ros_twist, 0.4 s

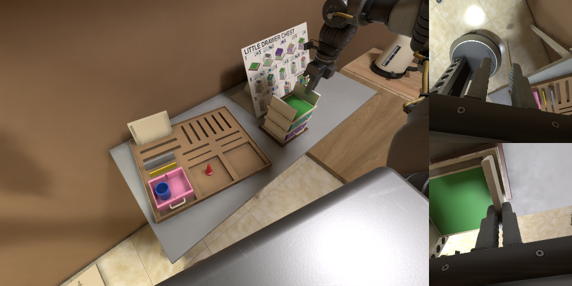R 513 -613 181, 0 0 -100, 21 -98 0, 7. L 399 384 347, 0 0 -100, 87 -50 0, 26. Base. Camera 118 -32 641, 55 -26 -79, -42 -91 0

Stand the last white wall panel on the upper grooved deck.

right_twist: {linear: {x: 0.002, y: 0.000, z: -0.003}, angular: {x: 0.00, y: 0.00, z: 0.00}}
right_gripper: {position: 0.000}
left_twist: {linear: {x: 0.000, y: 0.000, z: 0.000}, angular: {x: 0.00, y: 0.00, z: 0.00}}
left_gripper: {position: 0.026}
cmd_vel: {linear: {x: 0.000, y: 0.000}, angular: {z: 0.000}}
